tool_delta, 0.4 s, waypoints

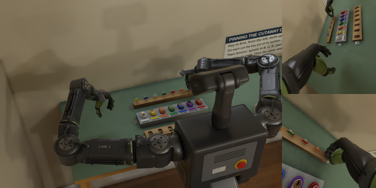R 221 1142 1472, 0 100 0, -29 0 96, 0, tips 15 41 124, 23 54 125, 5 53 125, -10 40 60, -21 40 55. L -204 1045 1187, 0 100 -1, -61 -1 -79, 50, tips 15 -15 125, 24 -79 125, 6 -80 126, -10 -40 66, -21 -39 59. Base. Camera 1998, -2 63 78, 100 4 0

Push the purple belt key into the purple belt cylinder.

R500499470500501499501t502518493i498491497m500492496r500501497l500500497 L500500500500500500499t500499500i500500500r500500499l500500500 B500500500
